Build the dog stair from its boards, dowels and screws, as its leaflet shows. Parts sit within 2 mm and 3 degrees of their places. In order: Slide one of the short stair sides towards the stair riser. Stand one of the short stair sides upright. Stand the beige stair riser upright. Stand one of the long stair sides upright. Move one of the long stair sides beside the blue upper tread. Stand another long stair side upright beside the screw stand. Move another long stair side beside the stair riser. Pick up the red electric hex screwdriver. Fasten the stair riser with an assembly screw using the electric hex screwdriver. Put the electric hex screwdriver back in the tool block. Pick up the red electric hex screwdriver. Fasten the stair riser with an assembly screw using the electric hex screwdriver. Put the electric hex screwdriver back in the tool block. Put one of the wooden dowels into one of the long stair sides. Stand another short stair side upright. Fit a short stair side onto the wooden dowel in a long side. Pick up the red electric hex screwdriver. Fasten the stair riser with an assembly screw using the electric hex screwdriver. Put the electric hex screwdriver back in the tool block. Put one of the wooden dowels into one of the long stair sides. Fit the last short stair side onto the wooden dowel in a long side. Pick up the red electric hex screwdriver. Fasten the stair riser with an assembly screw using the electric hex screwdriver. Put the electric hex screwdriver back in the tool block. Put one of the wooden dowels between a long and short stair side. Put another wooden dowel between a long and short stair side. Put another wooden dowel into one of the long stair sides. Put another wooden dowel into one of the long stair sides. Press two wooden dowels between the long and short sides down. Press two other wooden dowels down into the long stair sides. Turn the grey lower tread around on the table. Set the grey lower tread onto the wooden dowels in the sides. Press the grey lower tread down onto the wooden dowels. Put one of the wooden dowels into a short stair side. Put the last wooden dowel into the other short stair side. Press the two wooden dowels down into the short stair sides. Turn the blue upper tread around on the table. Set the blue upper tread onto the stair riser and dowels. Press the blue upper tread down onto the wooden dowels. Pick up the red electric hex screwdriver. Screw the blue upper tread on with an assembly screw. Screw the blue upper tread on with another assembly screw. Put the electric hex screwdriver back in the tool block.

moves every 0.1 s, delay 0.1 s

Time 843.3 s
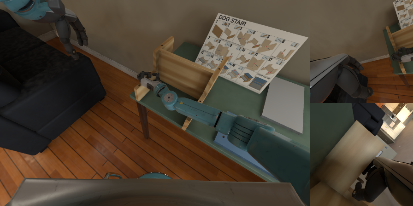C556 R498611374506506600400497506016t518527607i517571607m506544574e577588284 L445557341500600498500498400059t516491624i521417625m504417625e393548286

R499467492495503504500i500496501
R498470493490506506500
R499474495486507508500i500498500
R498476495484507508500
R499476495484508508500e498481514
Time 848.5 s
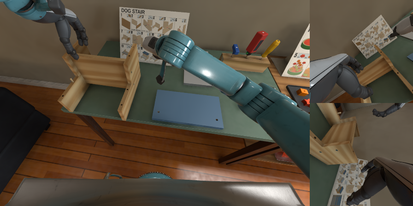C556 R510578364526574562424476561053t515499625i515590625m506544574e579570297 L445557341500600498500498400059t516491624i521417625m504417625e393548286

R551511492497518508500t500510500i500488500
R552511492497518508500t500510500i500488500e530510482
R553511492497518508500t500510500i500488500
R553510493497518508500t500509500i500488500
R552511493497518508500t500509500i500494500
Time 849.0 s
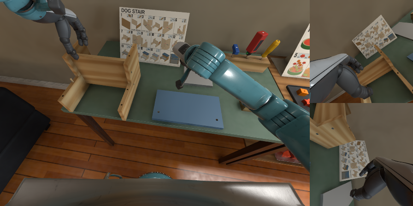C556 R537583359531582549451470582029t515514625i515572626m506544574e594577288 L445557341500600498500498400059t516491624i521417625m504417625e393548286

R553511492498518508500t500509500i500495500
R553510492498518508500t500511500
R553510492497518508500t500503499i500494499e526499478
R553511492497517508500t500502500i500499500
R553511492497517508500t500502499i500499499
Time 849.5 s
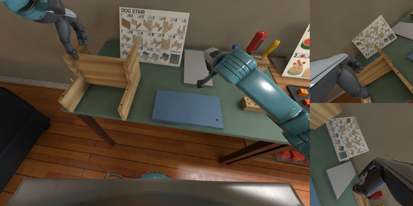C556 R568590354531589533488469594014t515525624i515563625m506544574e611579274 L445557341500600499500498400059t516491624i521417625m504417625e393548286

R553510492497518508500t500503500i500502500
R553510493497518508500t500503500
R553511493498518508500
R553511492498518508500e519491479
R554510492497517508500
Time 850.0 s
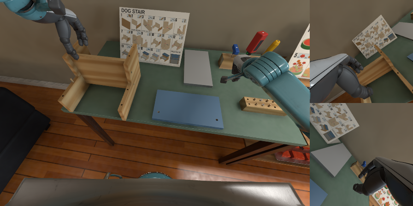C556 R595596350525595519523475594011t516528625i516565625m506544574e621576262 L445557341500600498500498400059t516491624i521417625m504417625e393548286

R554510492497517508500
R554510492497518508500
R553510492497518508500
R554511492498518508500
R554511491498517508500
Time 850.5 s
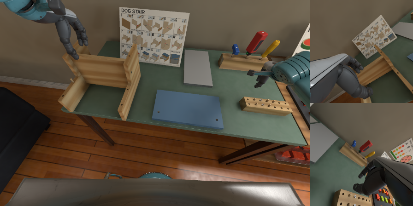C556 R620601346516598509551484585011t516528625i516565625m506544574e627573255 L445557341500600498500498400059t516491624i521417625m504417625e393548286

R554511491497517508500
R554511492497517507500
R552512492498517507500e504494500
R543517493498515506500e502497501
R532523495499511505500
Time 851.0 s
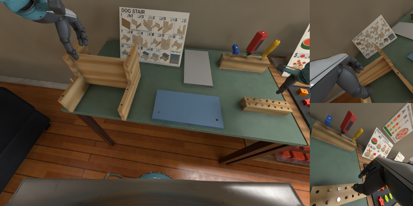C556 R647607341503600501576497565011t516528625i516565625m506544574e630569251 L445557341500600498500498400059t516491624i521417625m504417625e393548286

R518526497499506502500
R506523499
R500515500
hold
hold
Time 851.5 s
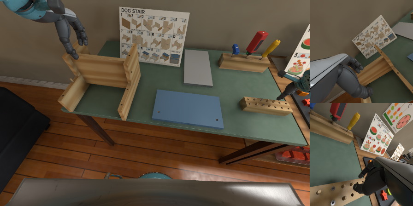C556 R654617340500600500581500559011t516528625i516565625m506544574e629571252 L445557341500600498500498400059t516491624i521417625m504417625e393548286

hold
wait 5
R499506500
R499512500
R500516500
R500515500
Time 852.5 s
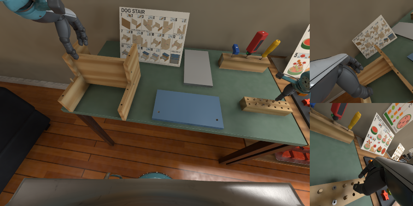C556 R653619340500600500580500559011t516528625i516565625m506544574e628573252 L445557341500600498500498400059t516491624i521417625m504417625e393548286

R500514500
R500512500
R500508500
hold
hold
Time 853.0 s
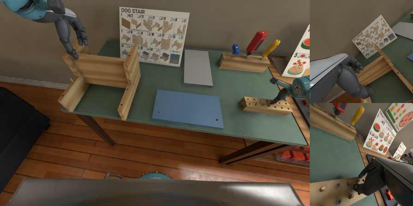C556 R653626340500600500580500559011t516528625i516565625m506544574e626575252 L445557341500600498500498400059t516491624i521417625m504417625e393548286

hold
Rt500505500i500496500
hold
Rt500505500i500496500
Rt499505500i500496500
Rt499505500i500496500
Rt500505500i501495500
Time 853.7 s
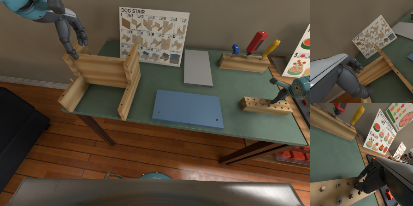C556 R653626340500600500580500559002t515535625i516560625m506544574e627575252 L445557341500600498500498400059t516491624i521417625m504417625e393548286

Rt500505500i500495500
Rt500501500i500499500
Rt501506498i501495498m500500499
Rt501511496i502490496m500500497
Rt501514495i502488495
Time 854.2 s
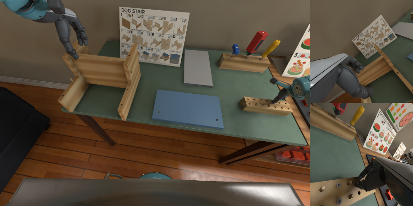C556 R653626340500600500580500559000t515537625i516557626m506544574e627575252 L445557341500600498500498400059t516491624i521417625m504417625e393548286

Rt501512495m500500497
Rt501513495i502487495m500500497
Rm500500497
Rm500500497
hold
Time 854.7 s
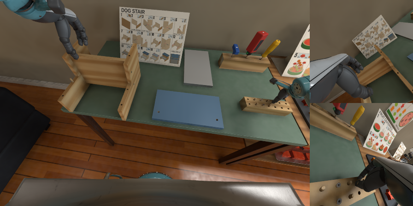C556 R653626340500600500580500559000t515539624i516556625m507544569e627575252 L445557341500600498500498400059t516491624i521417625m504417625e393548286

Rm500500497
R500498500
R500492500
R501483500t502513496m500500497
R501472500
R500462500500500501500
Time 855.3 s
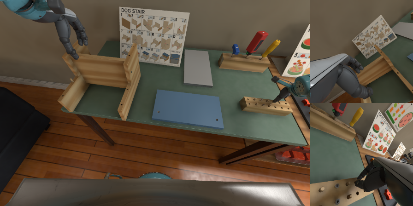C556 R653622340500600500580500559000t515539624i516556625m507544565e627574252 L445557341500600498500498400059t516491624i521417625m504417625e393548286

R500453500
R500447500
R500444500
R500443500
R500444500
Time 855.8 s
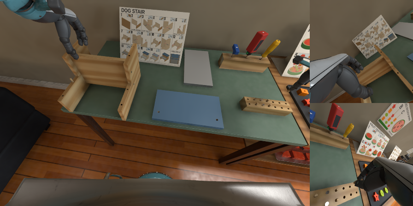C556 R654598340500600500580500559000t515539624i516556625m507544563e631565253 L445557341499600498500498400059t516491624i521417625m504417625e393548286

R500445500e503478513
R500449500
R500455500
R500465500
R500473501
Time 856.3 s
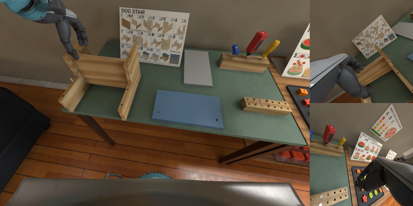C556 R654571340499600500580500559000t515539624i516556625m507544563e633556260 L445557341499600498500498400059t516491624i521417625m504417625e393548286

R500484501
R500494500
hold
hold
hold
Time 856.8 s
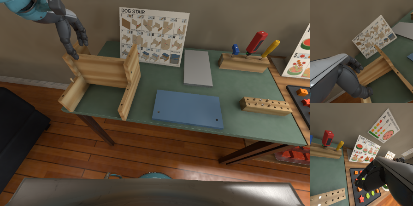C556 R653564340499600500580501559000t515539624i516556625m507544563e632553263 L445557341499600498500498400059t516491624i521417625m504417625e393548286

B499501505
B496501519
B493502537
B490502548
B490502547
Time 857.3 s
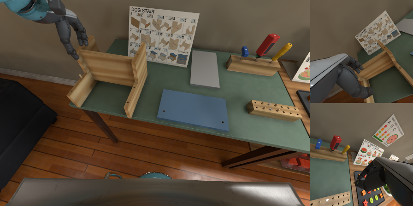C556 R653564340499600500580501559000t515539624i516556625m507544563e633553261 L445557341499600498500498400059t516491624i521417625m504417625e394548288

B493502535
B497501517
hold
hold
hold
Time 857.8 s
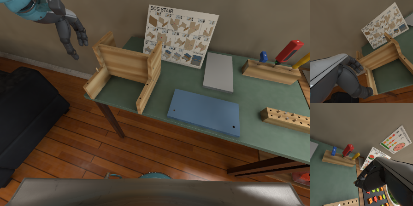C556 R654564340500600500580501559000t515539624i516556625m507544563e632553263 L445557341500600498500498400059t516491624i521417625m504417625e392548285

hold
hold
hold
R486500501500494500500
R470500503501488500500
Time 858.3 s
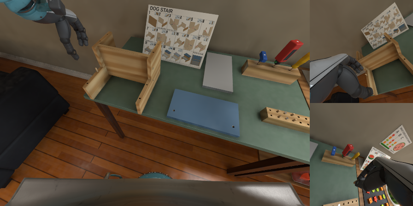C556 R653564340499600500580501560000t515539624i516556625m507544563e632553263 L445557341500600498500498400059t516491624i521417625m504417625e393548286

R458500505501484500500
R453500505500482501500
R451500505500480501500
R451500505501480501500
R451500506501480501500
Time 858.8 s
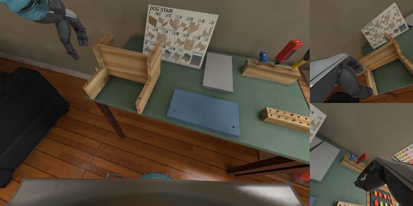C556 R628564343499600501555499584000t515539624i516556625m507544563e630558264 L445557341499600498500498400059t516491624i521417625m504417625e393548286

R451500506501480501500
R451500506500480500500
R451500505500480500500
R451500505501480501500
R451501505501481501500
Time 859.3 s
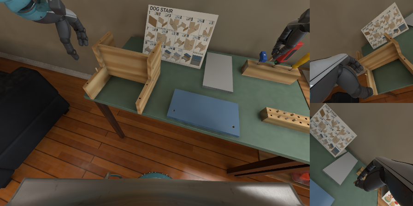C556 R602564345499600502522498598000t515539624i516556625m507544563e625561271 L445557341499600498500498400059t516491624i521417625m504417625e393548286

R451500506501481501500
R451500506501480501500
R451500505500480501500
R451500505501480501500
R451500506501480501500
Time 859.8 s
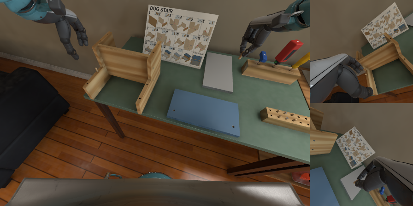C556 R579564348497600502490498599000t515539624i516556625m507544563e618563278 L445557341499600498500498400059t516491624i521417625m504417625e393548286

R452500506501481500500
R452500505501481500500
R451500505501480501500
R451500506501480501500t503513496m500501499
R451500506501481501500
